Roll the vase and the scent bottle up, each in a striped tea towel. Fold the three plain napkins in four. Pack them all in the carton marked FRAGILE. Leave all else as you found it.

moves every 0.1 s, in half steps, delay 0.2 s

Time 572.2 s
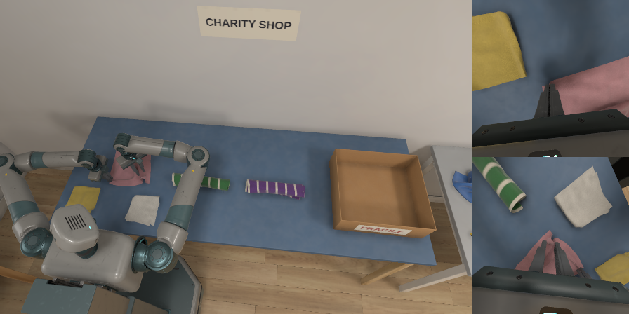C557 R375832440499600500426500433021e458778425 L325855442500599510513490599002e243781417

hold
hold
R503502498500494500497
R503508498500488500494
R505516496500480500500
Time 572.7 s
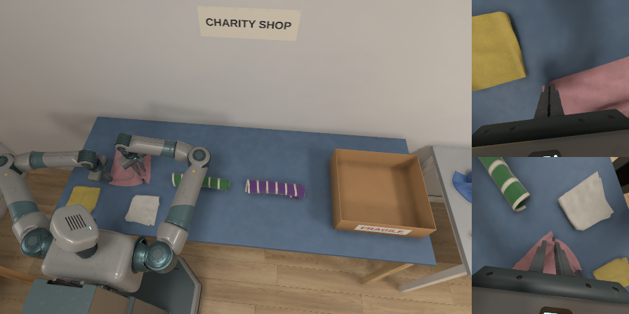C557 R375832440500600500428500431020e458778425 L325855442500599511513490599002e243781417

R505522496502474499496
R505528496502468499500
R506534498500466500497
R506536498500464500500
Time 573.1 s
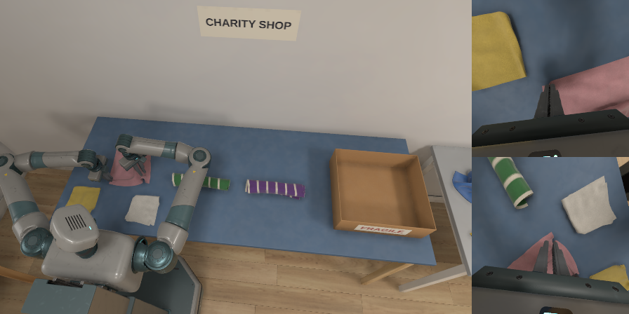C557 R376836440500600500438500422011e458781425 L325855442500599511513490599002e243781417

R505538496500464500495
R503538498500464500500
R503540498500464500500
R505542496500468500500
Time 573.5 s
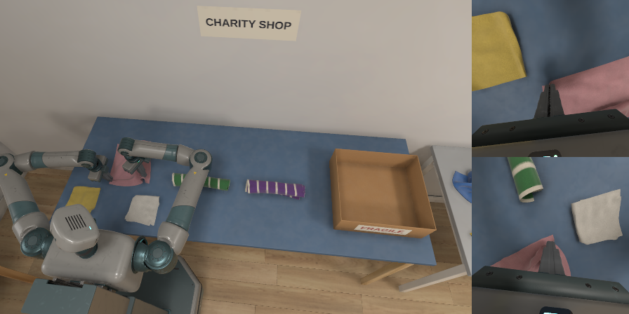C557 R376842440500600500455500411000e459784425 L325855442500599511513490599002e243781417

R505542496501470502500
R505542496501474502500
R503540500501478502500
R502534499500484500500
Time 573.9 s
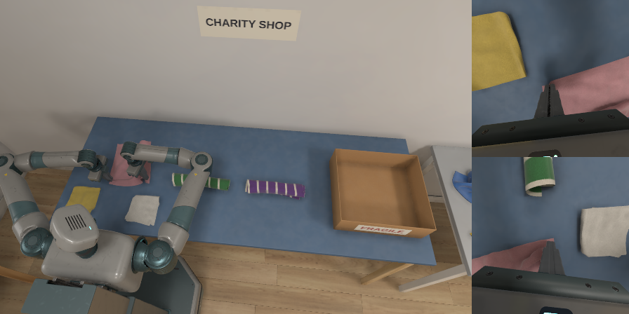C557 R377850440500600500474500403000e460790424 L325855442500599511513490599002e243781417

R502526499502488499500
hold
R500504497
hold
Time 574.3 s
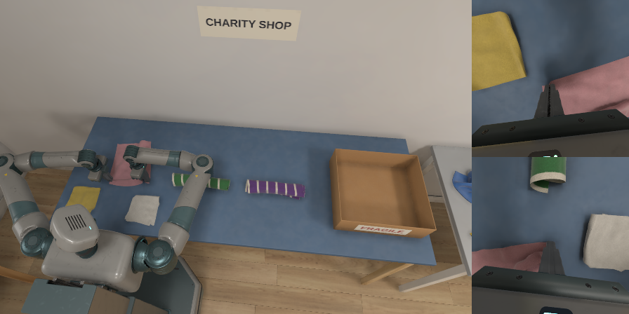C557 R377857440500600500487500401000e460794424 L325855442500599511513490599002e243781417

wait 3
R503500498
hold
R502502499
R505502496
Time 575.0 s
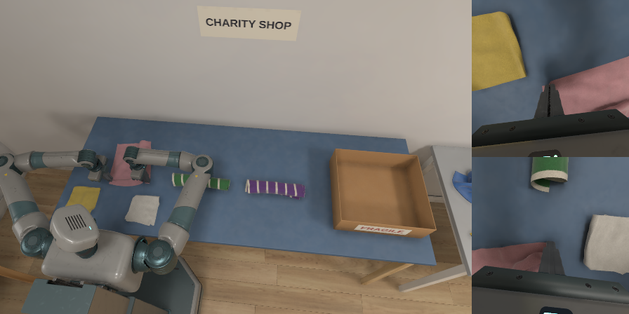C557 R377857440500600501487501401000e460794424 L325855442500599511513490599002e243781417

R511502494
R520502493
R521502492
R521502492
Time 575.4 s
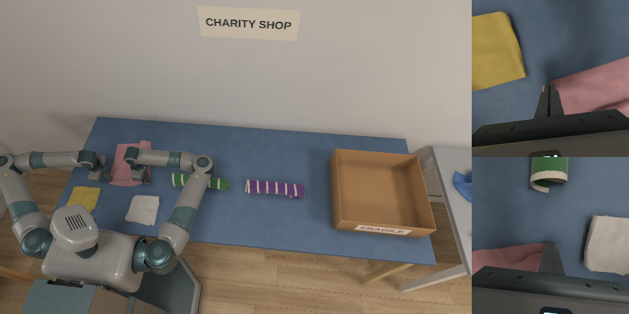C557 R378858440500600501487501401000e462795423 L325855442500599511513490599002e243781417

R521502492
R521502492
R523502491
R524502492
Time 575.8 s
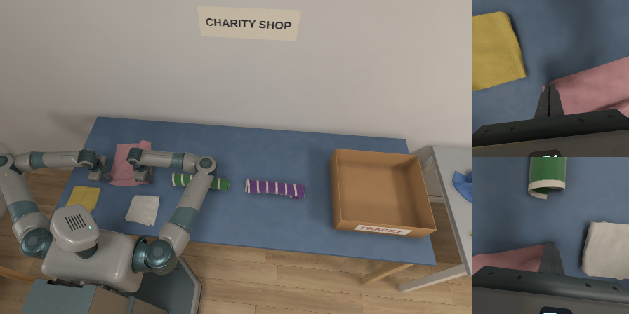C557 R382858438500600501487501401000e465795422 L325855442500599511513490599002e243780417

R524502492
R524502492
R523502491
R523500491
